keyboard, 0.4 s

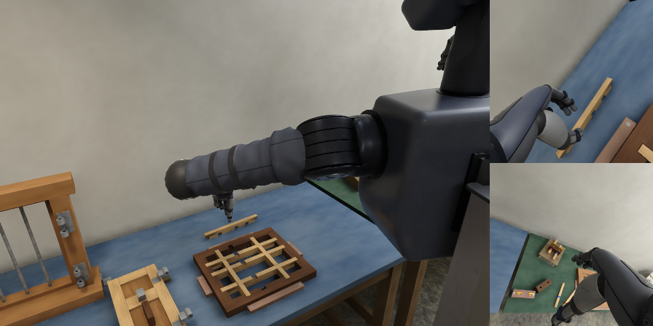R 619 167 995, 0 100 0, -13 0 99, 96, tips 15 -12 123, 21 106 124, 4 106 125, -13 107 122, -28 104 102. L -84 682 1031, 1 100 0, 12 0 -99, 31, tips 15 -24 124, 24 -70 125, 6 -70 125, -9 -41 66, -21 -39 60. Base. Camera 1653, -1 41 91, 100 4 0

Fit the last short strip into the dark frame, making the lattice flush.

L> a4 f1 w12 q16
